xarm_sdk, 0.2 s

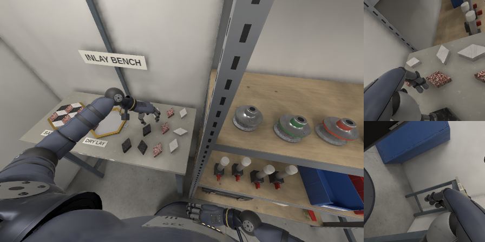R 189 -60 708, 34 34 -88, -38 90 20, 96, tips 15 -12 123, 21 106 124, 4 106 125, -13 107 122, -28 104 102. L 515 265 891, 0 -1 -100, -56 83 -1, 49, tips 15 -15 125, 24 -78 126, 6 -79 126, -10 -40 66, -21 -39 60. Base. Camera 124 15 1441, 61 12 -79, 20 -98 0
right.set_servo_cartesian([188.9, -60.4, 707.7, 167.0, 25.6, -162.9])
right.set_gripper_position(850)
right.move_thumb(15.0, -12.0, 123.1)
right.move_index(21.1, 105.7, 124.2)
right.move_middle(4.0, 106.3, 125.3)
right.move_ring(-12.5, 106.7, 121.6)
right.move_little(-28.1, 104.4, 102.2)
left.set_servo_cartesian([515.1, 265.0, 891.4, -179.4, 0.0, -145.7])
left.set_gripper_position(431)
left.move_thumb(14.6, -14.9, 124.7)
left.move_index(23.8, -78.5, 125.6)
left.move_middle(6.4, -78.8, 125.7)
left.move_ring(-9.9, -39.9, 65.7)
left.move_little(-21.2, -39.4, 59.5)
base.move(0.0, 0.0, 0.0)

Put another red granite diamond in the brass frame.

right.move_index(21.1, 105.6, 124.3)
right.move_ring(-12.6, 106.7, 121.6)
left.set_servo_cartesian([521.2, 223.1, 889.5, -179.0, -0.3, -148.7])
left.move_thumb(14.7, -14.7, 124.7)
left.move_index(23.8, -78.6, 125.6)
left.move_middle(6.4, -78.7, 125.7)
left.move_ring(-10.0, -39.8, 65.7)
left.move_little(-20.9, -39.4, 59.6)
